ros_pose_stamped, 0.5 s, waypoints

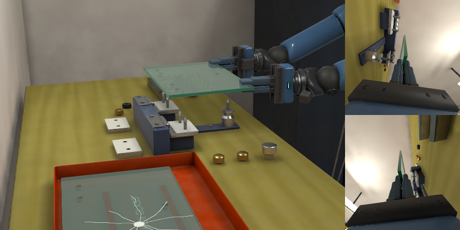R 494 -208 116, 99 14 0, 0 0 -100, 8. L 492 57 115, 99 -12 0, 0 0 100, 8. Base. Camera 964 1321 454, -21 -93 -30, -97 22 -3
right_pose: {position: {x: 0.4936, y: -0.2077, z: 0.1162}, orientation: {x: -0.534, y: 0.464, z: -0.465, w: 0.532}}
right_gripper: {position: 0.0079}
left_pose: {position: {x: 0.4922, y: 0.0571, z: 0.1153}, orientation: {x: 0.530, y: 0.469, z: 0.467, w: 0.530}}
left_gripper: {position: 0.0079}
base: {forward: 0.0000, left: 0.0000, turn_left: 0.000}

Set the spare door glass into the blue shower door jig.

right_pose: {position: {x: 0.4928, y: -0.2102, z: 0.1183}, orientation: {x: -0.529, y: 0.456, z: -0.472, w: 0.539}}
right_gripper: {position: 0.0000}
left_pose: {position: {x: 0.4917, y: 0.0545, z: 0.1183}, orientation: {x: 0.525, y: 0.462, z: 0.473, w: 0.535}}
left_gripper: {position: 0.0000}
base: {forward: -0.0001, left: 0.0160, turn_left: 0.000}
